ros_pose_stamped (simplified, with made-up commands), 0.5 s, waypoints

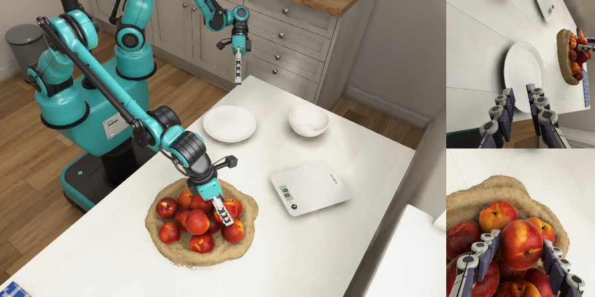R 760 -186 101, 31 18 -93, 78 -61 14, 58. L 455 320 107, 48 -67 -57, 23 -53 81, 20. Camera 1052 -632 945, -38 55 -74, 80 60 3
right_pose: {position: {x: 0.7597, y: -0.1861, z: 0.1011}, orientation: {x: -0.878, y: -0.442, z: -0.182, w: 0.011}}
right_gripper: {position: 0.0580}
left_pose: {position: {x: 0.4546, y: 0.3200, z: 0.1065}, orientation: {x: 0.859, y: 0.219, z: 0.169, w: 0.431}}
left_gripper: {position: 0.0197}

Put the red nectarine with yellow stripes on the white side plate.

right_pose: {position: {x: 0.7594, y: -0.1876, z: 0.1025}, orientation: {x: -0.879, y: -0.441, z: -0.183, w: 0.015}}
right_gripper: {position: 0.0556}
left_pose: {position: {x: 0.4546, y: 0.3198, z: 0.1066}, orientation: {x: 0.859, y: 0.219, z: 0.169, w: 0.431}}
